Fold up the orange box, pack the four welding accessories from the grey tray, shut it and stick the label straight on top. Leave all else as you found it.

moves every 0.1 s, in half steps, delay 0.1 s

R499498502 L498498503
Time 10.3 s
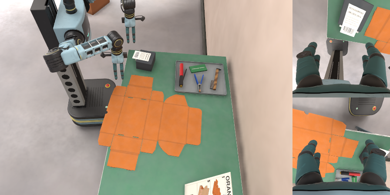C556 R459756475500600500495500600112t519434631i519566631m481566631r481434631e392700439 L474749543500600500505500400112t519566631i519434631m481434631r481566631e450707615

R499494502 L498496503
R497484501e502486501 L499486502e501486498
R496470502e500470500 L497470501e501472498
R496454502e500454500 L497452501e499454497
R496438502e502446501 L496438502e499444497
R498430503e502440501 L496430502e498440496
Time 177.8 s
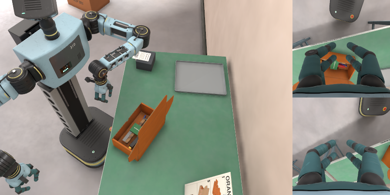C556 R377745313500600500554500584024t519480631i519520631m481521631r481480631e315698357 L444755425499600499537501593025t519521632i519480631m481480631r481520631e492704485

R653464552502432489500 L642470525467558485500
R663480554502434489500 L652480525466564482500
R667490557504434491500 L654486522465566481500
R668494555502434489500 L655488520463572480500
R667494557503432488500 L655486520460574480500
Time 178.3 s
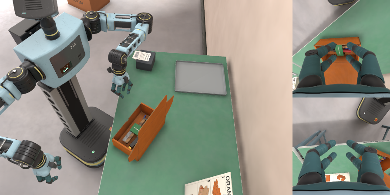C556 R406739321505600503512496599024t519480631i519520631m481521631r481480631e332696346 L470749427503597477570514570025t519521632i519480631m481480631r481520631e495702511

R670492556503430488500e639488468 L657484521458574479500
R670488556503428488500e649482479 L659482522460572478500
R670484556503430488500e655484491 L659482522461566479500e480506552
R669484553503432488500e660486506 L660482520463562480500e490508522
R669486553503434488500 L660484516465560481500e501508496
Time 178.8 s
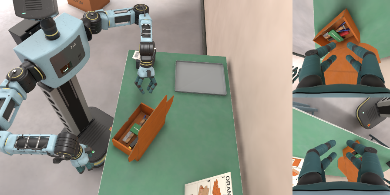C556 R439737331509599509465494594024t519480631i519520631m481521631r481480631e359694339 L501746430496588452595517524025t519521632i519480631m481480631r481520631e491704532

R667494552502434487500 L656490511465560481500
R659512554502428487500 L641504501463564483500
R644530551502426487500 L619516491463564483500
R600532538501444488500 L578518487471550485500
R555522522
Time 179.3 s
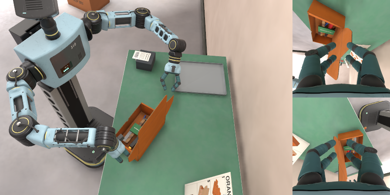C556 R471737341510598517426496567024t519480631i519520631m481521631r481480631e391693346 L531745431481575437598508480025t519521632i519480631m481480631r481520631e492707525

hold
R499500502499496497500
hold
L497500498500500500500
hold
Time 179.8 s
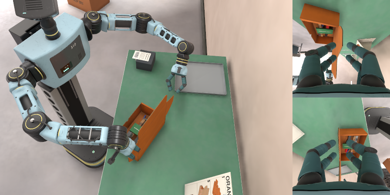C556 R478740344510598518417498556024t519480631i519520631m481521631r481480631e398694349 L535746430476571434595501467025t519521632i519480631m481480631r481520631e493709520

hold
hold
hold
R494498501 L494498501
R494498498 L493498500
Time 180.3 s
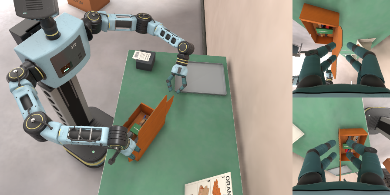C556 R479740344510598518417498556024t519480631i519520631m481521631r481480631e398694349 L536746429476571434595502467025t519521632i519480631m481480631r481520631e493710519

hold
R496498499
hold
hold
R507524504t500501500i500499500m500499500r500502500 L492516487t500498499r500498499
R515550510498498499500t500505499i500493498m500493498r500508498 L486534471t500494498i500506499m500506499r500492498
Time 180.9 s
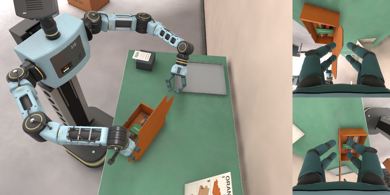C556 R478740344510598518417498556024t519480631i519520631m481521631r481480631e397694349 L535746429476571434595502467025t519521632i519480631m481480631r481520631e493710520

R519574515t500505500i500495500m500496500r500505500 L477552458t500494500i500503501m500503501r500495500
R514576514t500505500i500496500m500496500r500505500 L472556455i500504501m500504501
R508558510t500504501i500497501m500497501r500504501 L476540464498498499500t500497501i500503501m500503501r500497501
R500532507t500504500i500496500m500497500r500504500 L482522481t500495500i500505500m500505500r500496500
Rt500505500i500496500m500496500r500505500 Lt500494500i500505500m500506500r500495500
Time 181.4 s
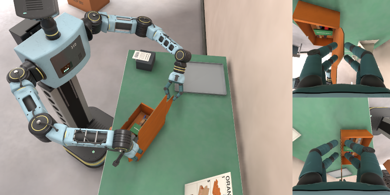C556 R482751346510598518417498555013t519486631i519515631m481516631r481486631e400700351 L532755422476571434595502467015t519515631i519484631m481484631r481515631e493713516

R495504504500506500500t500505500i500495500m500496500r500505500 L493502500t500499500i500505500m500505500r500495500
R488500511500532500500t500505500i500496500m500496500r500505500e482494488 L484500506500498500500i500505500m500505500r500496500
R478500519500562500500t500505500i500496500m500496500r500505500 L471500512500492500500i500505500m500500499r500496500
R472498527500586500500t500505500i500496500m500496500r500505500 L457500514503466499500i500505500r500495500e486484570
R469498535500596500500t500500499i500496500m500501500 L447498515503436499500i500505500
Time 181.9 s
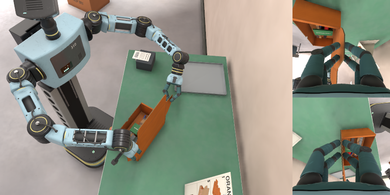C556 R481753347512598516424499566001t519492631i519509631m481511631r481492631e397700349 L530756422477571433595501469006t519513632i519491631m481489631r481509631e493714518

R473498540500602500500t500505497i500495498m500493497r500505497 L441498509503414499500t500493497i500508496m500510496r500493496
R480498544500602500500t500512494i500488494m500483492r500512493 L436498503500404500500t500488495i500513493m500517494r500487493
R486498546499604497500t500519491i500481488m500475487r500519488e488488492 L433498491496400499500t500484493i500516489m500522490r500483490
R491498549499604497500t500519491i500480488m500475487r500520488 L433496484494400498500t500484493i500516490m500521490r500481489
R494498549499602494500m500477488 L436496477490400493500t500485493i500518489m500520490r500479488
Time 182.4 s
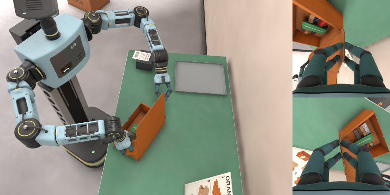C556 R476753354519598504481500598000t519492631i519506630m481511631r481497630e389699345 L521757424515573434598500521000t519511631i519497629m481492630r481506630e489709533

R497500551497598491500r500521487 L441498473488402492500
R498502549496594488500i500479488r500520488 L446500469485404487500i500519488r500478487
R498504549495586482500 L450502471483412486500
R492508545494572477500 L452508478479426481500
R484514542490554469500 L455514489475444476500
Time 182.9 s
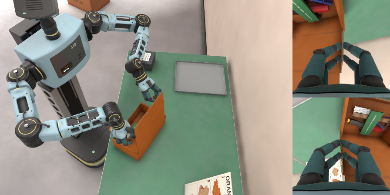C556 R476754362523597487546501589000t519493631i519506630m481509630r481495630e390697345 L511757420556568452565499576000t519509630i519496629m481495630r481508631e491717522

R472524539482534462500e480510491 L455524503472464467500e491542453
R461534536476516457500e470516487 L455534513470482458500e478554486
R456540533471502454500 L458542523469496453500e474552507
R456546530468494454500 L462548525471504449500e472554517
R456550526464488454500 L468552527472510448500i500519489m500517490r500476486
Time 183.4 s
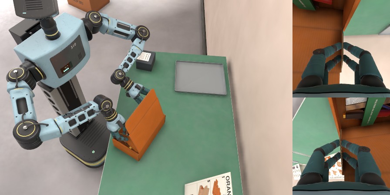C556 R471759369540586468566496575000t519493631i519506630m481509630r481495630e386700344 L504762420579545459544505590000t519509630i519496629m481495630r481508631e488727513

R460552524464486457500t499516491i500480488m500480489r500522487 L473552525477514448500
R471538519472486469500 L481540518483512460500t499488494r500475485
R482522512
R490508508493496493500 L492508504r500476486
Li500518490
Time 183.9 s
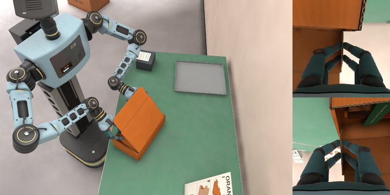C556 R465766372562565457560496580000t519494631i519507630m481508630r481495630e381707343 L499770424584514448552504586000t519509630i519496629m481495630r481508631e484735516

R498502503
Li500519489
Rt500512494i500484492m500485492r500517491 Lt500485493i500523486m500521487r500471481
R499498502499496502500t500504499i500494498m500495498r500506498 Lt500482491i500527481m500526483r500467476
R496496502499494502500t500499500i500501500m500501500r500499500 Lt500482490i500528480m500526482r500466475
Rt500497500i500503500m500503500r500497500
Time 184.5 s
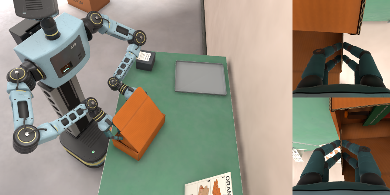C556 R465767372563564457559496580000t519493631i519507630m481509630r481495631e381707343 L499771425584513448552504585000t519509630i519496629m481495630r481508631e484735517

R492492504t500495499i500505500m500505500r500496499 Lr500467476
R484484509t500483499i500518500m500517500r500482499
R474474514t500469498i500528500m500528500r500466498
R464466522t500469498i500525501m500524501r500468499 Lt499482491m500527481r500466475
R457460522499496502500t500484500i500517500m500516500r500481500
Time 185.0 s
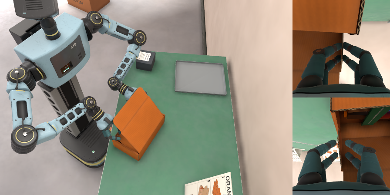C556 R463765373564565458557497582030t519476631i519522631m481523631r481479631e380707342 L499771425584513448552504585000t519509630i519496629m481495630r481508631e484735517

R461462500499480512500t500497501r500495500
R467464473498460525500t500503501
R473468451498446535500
R477468441500438539500
R480468441500436539500
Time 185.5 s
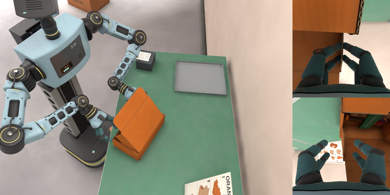C556 R456758373562571467544503590061t519461631i519538631m481539631r481461631e368701339 L499771425584513448552504585000t519509630i519496629m481495630r481508631e484735517

R483466443502434540500e431456502
R490462447500434539500
R499456451500434539500
R518434452500436539500
R536412454502438537500 Lt500483491i500527481r500466474
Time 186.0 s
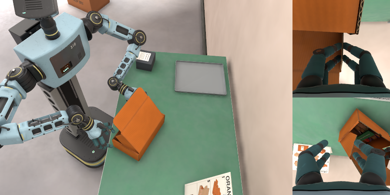C556 R453752362549587492500509600061t519461631i519538631m481539631r481461631e355692340 L499771424584513448552504585000t519509630i519496629m481495630r481508631e484735517

R557394466503440536500
R572394486501442534500
R584416525501442534500e650450535
R589448562501442534500e663460552
R586478594499444533500e665474567
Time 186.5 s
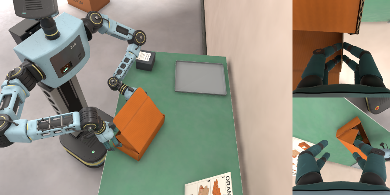C556 R464735355525596509459503591061t519461631i519538631m481539631r481461631e373684341 L499771424584513448552504585000t519509630i519496629m481495630r481508630e484735517

R583500609499446531500e658492580
R581512617499448531500e658504599
R578518617499450531500e648516616
R565526616499450531500e636524627
R545534609498452528500
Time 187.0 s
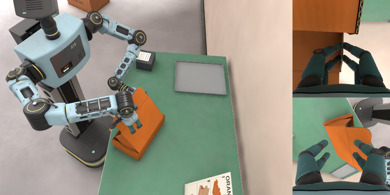C556 R480734375498599514429489570061t519461631i519538631m481539631r481461631e405681357 L499771424584513448552504585000t519509630i519496629m481495630r481508630e484735516

R509542590499464519500
R477544566499480509500 Lt499485493i500523485m500525483r500468477
R460544541497492498500 Lt499489496i500518490m500519488r500473482
R459540525496498492500 Lt499487495i500521488m500523485r500471480
R466540515493500488500 Lt500488495i500519489m500521486r500472481
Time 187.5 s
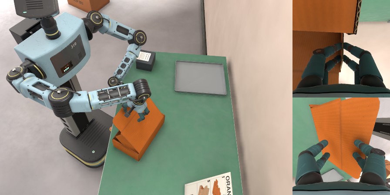C556 R483741392483598510418480553061t519461631i519538631m481538631r481461631e417685369 L499771425584513448552503585000t519509630i519496629m481494630r481507630e484735516

R474542514491500484500e478500471 Lt500489495i500518490m500520488r500474483
R481544511489500481500e479498474 Lt500487494i500519488m500521486r500472481
R486544507486500478500e478492478 Lt499485493i500522486m500525484r500470479
R491540503486500478500e483498482 Lt499483491i500525483m500527481r500468476
R496536499487502479500e487498487 Lt499482491i500526482m500529480r500467475
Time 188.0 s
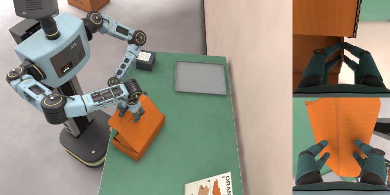C556 R479749394493600505416491553061t519461631i519538631m481539631r481461631e412685363 L499771424585512448552503585000t519510630i519496629m481494629r481507630e484735516

Rm500500501e493500493 Lt500487495i500519489m500522487r500473482
R498516499
hold
R498504499497500498500 Lt500488495i500518490m500521488r500474483
hold
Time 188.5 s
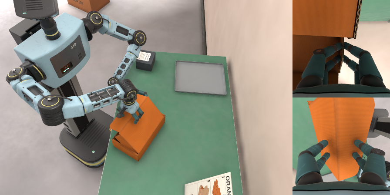C556 R479753394501600500416501554061t519461631i519538631m481538631r481461631e410684361 L499771424585513448552503585000t519509631i519496629m481494630r481507630e484735516

Rm500502501
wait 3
Rm500502500 L500494500
hold
hold
Rm500502500 Lt499486493i500521487m500524485r500472481
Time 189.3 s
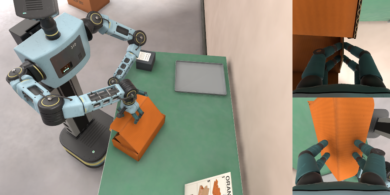C556 R479753394501600499416501554061t519461631i519538631m481538631r481461631e410684361 L499771424584513448552503585000t519509631i519496630m481493630r481507630e484735516

Lt499484492i500524484m500527482r500469478
Lt499482490i500527482m500530479r500467475
hold
R497504501498500496500t500501500m500500501r500501500 Lt500491496i500514492m500516491r500482490
R494508501497500493500i500499500 Lt500500501i500499500m500499500r500501500
R493508503496500492500 Lt500502500i500498500m500498500r500502500
R494508501 Lt500504500i500496500m500496500r500504500
R496504499494502494500m500499500 Lt500506499i500492500m500494500r500506500
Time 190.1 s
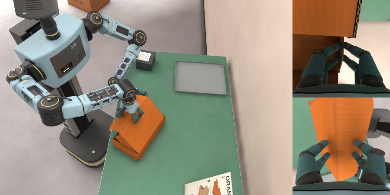C556 R479754395503600499416503554060t519462631i519538631m481538631r481462631e410684361 L499770424585512448552503585000t519511631i519494630m481492630r481508630e484735516

R498504496 Lt500506500i500491501m500492501r500507500
R499504497496500492500t500503500i500496500m500497499r500504500 L487500506500500500500t500503500m500492501
R499506497495500489500t500506499i500490499m500491499r500510499 L467500517499496497500m500494501r500503501
R499508497488500482500t500511499i500482498m500483498r500517498 L451498534m500495501
R497514498481500471500t500515497i500474495m500475495r500523495 L441494552499498497500e490504525
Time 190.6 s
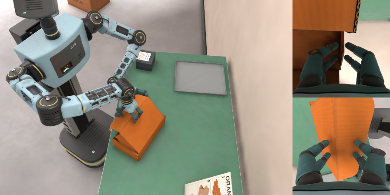C556 R478754395506600496416507554058t519464631i519539631m481539631r481465631e409684360 L498770425585512448552503586015t519517631i519486631m481483631r481516631e484735517

R497518498473502461500t500510499i500480497m500481497r500514498 L457494575501502498500i500499500e495486550
R498524496469500450500t500494501i500499501m500499501r500494501 L483492594m500499500
R498532496462500441500t500494502i500498502m500498502r500494502 L512486607501502503500m500501500
R495542497458500433500t500494502m500499502r500494501 L540478609502500508500m500504499
R491538503456498429500t500500501i500496501m500497501r500499500 L545480591505500511500m500504500
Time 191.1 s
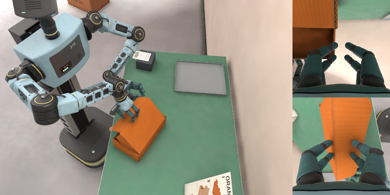C556 R478757395529593480421536551048t519469631i519533631m481532631r481470631e407680359 L491769440585510448552502585016t519517631i519484631m481480632r481516631e482733527

R482540509455498427500t500502500r500502500 L533484558
R482536512464498435500m500497500 Lm500502500
R489524509477498456500i500498500
hold
Rm500501500
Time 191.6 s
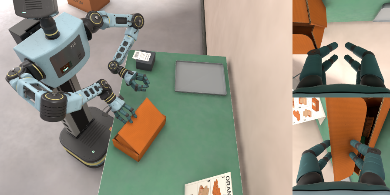C556 R476763396564565458445576535044t519469631i519529631m481529631r481468631e412683364 L498767451584516448552502585016t519517631i519484631m481483631r481516631e481723541

Rt500502499i500500501r500503499
Ri500500501
Ri500501500
hold
Rt499501500
Rr500503500 L500502500
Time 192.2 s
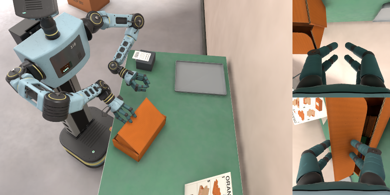C556 R476764396566562457448579533045t519470631i519530631m481530631r481469631e413684365 L498767451584516449552502586016t519517631i519484631m481483631r481516631e481723541

L500504500
Ri500499500
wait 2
Rt501501501
hold
R498502499498500496500m500501500
R496516499492502487500m500501500
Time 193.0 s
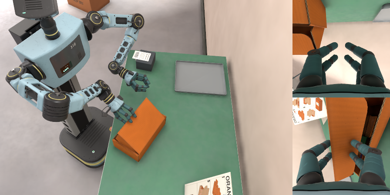C556 R476764396566562457448579533045t519470631i519531631m481530631r481470631e413684365 L498767451584515449552502586016t519517631i519484631m481483631r481516631e481723540

R493532500487502477500m500501499
R488544504481502471500t500501499
R485546504485500473500
R480538508504500505500
R476526510527500539500
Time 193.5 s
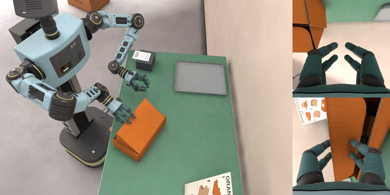C556 R475769397572549452459587527044t519470631i519530631m481531631r481470631e418691369 L498767452584516449552502586016t519517631i519484631m481483631r481516631e481723540

R473520511541502564500m500499501
R473520511549500574500
R477522513551500575500
R481522514551500575500
R488522511550500572500i500501500 L497498501
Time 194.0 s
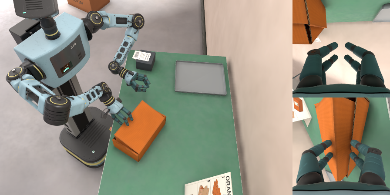C556 R470775399549580466432559544044t519470631i519530631m481530631r481469631e412688362 L498767451584516448552502585016t519517631i519484631m481483631r481516631e481723540

R493520507548500566500r500503499
R497518505543500555500t499500500
R498514503533500544500
R498510503522500529500
R497502501
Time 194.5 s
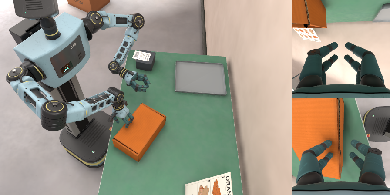C556 R468779401509599493417512555045t518470631i519531631m481530631r481470631e410692359 L498767451584516449552502586016t519517631i519484631m481483631r481516631e481723541

R497480501t501500501r500500501e498492499
R497458501r500499501e493478496
R497438501t501500500r500498501e491462496
R497434501e491466496
R497450501r500499500
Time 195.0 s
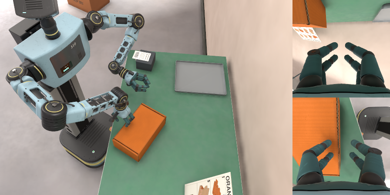C556 R468775401503600498417503555045t519469632i519531631m481530631r481471631e410691359 L498767451584515449552502586016t519517631i519484631m481483631r481516631e481723540

hold
hold
R498496499
hold
hold
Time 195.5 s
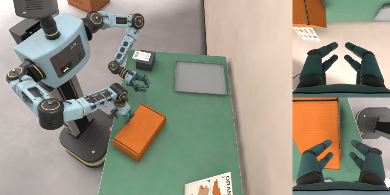C556 R468769401503600498417503555045t519470631i519531631m481530631r481470631e409688359 L498767451584516449552502586016t519517631i519484631m481483631r481516631e481723541

hold
hold
R498500499
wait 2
R504480462t500512500i500488500m500487500r500512500 L538474494t500506501i500493501m500493500r500507500
R510462425 L576450491
R515450387t500512500i500488500m500487500r500512500 L610432490t500506500i500493500
R516452369i500494500r500506500 L615430490
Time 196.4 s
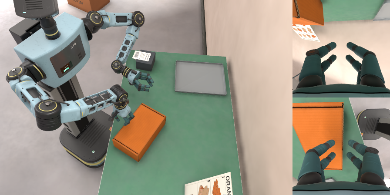C556 R469766395503600498417503555026t519479631i519522631m481520632r481479631e407687357 L505763451584516449552502586026t519521631i519479631m481478632r481521631e481721542

R518454362t500505500i500494500m500495500r500506500e460492470 L585448495
R516454361t500503499i500495498m500495498r500505498e465490477 L549468499
R516458364t500509497i500486495m500486495r500514495e475496483
R515468373t500503499i500496498m500495498r500504498e482500488 Le505494496
R509480407t500506498i500491497m500490496r500509497
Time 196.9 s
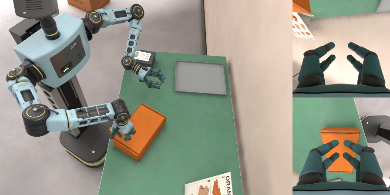C556 R472757368503600499417503555006t519488630i519511629m481509629r481490629e399685351 L518756450584516449552502585031t519523631i519477631m481477632r481523631e481713546

R504490447t500497502i500505503m500507503r500495503 L498498499
Rm500507503
hold
Ri500503501r500497501
hold
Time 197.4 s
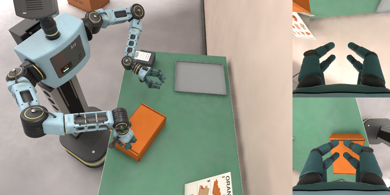C556 R474755359503600498417503555010t519487631i519513631m481513631r481487631e397686350 L519756450584516449552502586031t519523631i519477631m481477632r481523631e481713546

B500500501
B498498508
B494495521
B489492537
B486489552
B483486563
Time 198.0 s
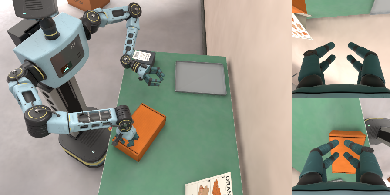C556 R477756364503600498414503551011t519487631i519514631m481514631r481486631e401686351 L517756457587516453547502588031t519523631i519477631m481477632r481523631e474713551

B481484570
B480483574
B480483575
B481484572
B482486564
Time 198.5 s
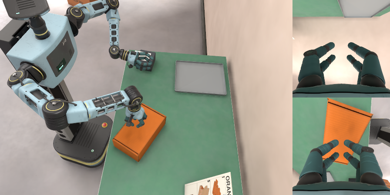C556 R486755389503600499404503528011t519487631i519514631m481514631r481486631e416686358 L502756489596516476524502597031t519523631i519477631m481477632r481523631e438713569

B485488554
B489491541
B493494526
B497498511
hold
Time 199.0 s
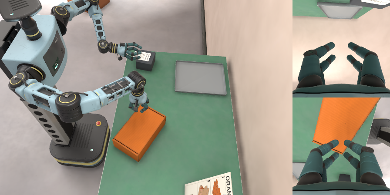C556 R489755408503600499401503510011t519487631i519514631m481514631r481486631e426686365 L487755509599515494506502600031t519523631i519477631m481477632r481523631e410713577

hold
hold
hold
hold
hold
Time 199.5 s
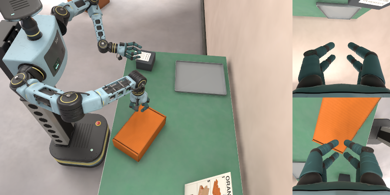C556 R490755409503600499401503510011t519487631i519514631m481514631r481486631e426686365 L487756510599516494506502600031t519523631i519477631m481477632r481523631e409713577

hold
L496500502496498502500
L487500513476492510500
L473506525451484520500
L464520543431476531500
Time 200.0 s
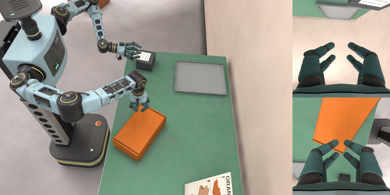C556 R490755409503600500401503510011t519487631i519514631m481514631r481486631e426686365 L487756510598517494505505600031t519523631i519477631m481477632r481523631e409712577

L459534557422474534500
L454548568418472536500
L453554574418472536500
L447556575418472536500
L443554575418472536500
